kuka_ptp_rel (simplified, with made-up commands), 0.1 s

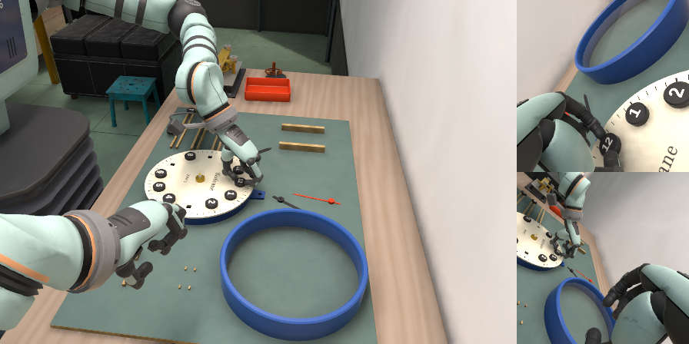R joints 67 97 -70 104 -39 46 95, 489 -310 172, 15 27 -95, 45 84 31, 17, tips 14 18 90, 14 60 92, 5 37 62. L joints 73 36 -71 99 61 -78 83, 529 4 35, 0 0 -100, -92 39 0, 10, tips 15 -23 91, 15 -53 92, 6 -37 53. Torso joints 216. Base. Camera 621 -597 520, -8 79 -60, 99 12 3

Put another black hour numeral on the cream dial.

R: PTP_REL {A1 0.02, A2 -0.04, A3 -0.01, A4 -0.05, A5 -0.03, A6 0.03, A7 0.02}
L: PTP_REL {A1 -0.20, A2 -0.13, A3 -0.08, A4 -0.20, A5 -0.31, A6 0.22, A7 -0.09}
L: GRIP(0.0)
L: SET_thumb({thumb_x 0.6, thumb_y -4.7, thumb_z -2.8})
L: SET_index({index_x 1.0, index_y 4.1, index_z -3.4})
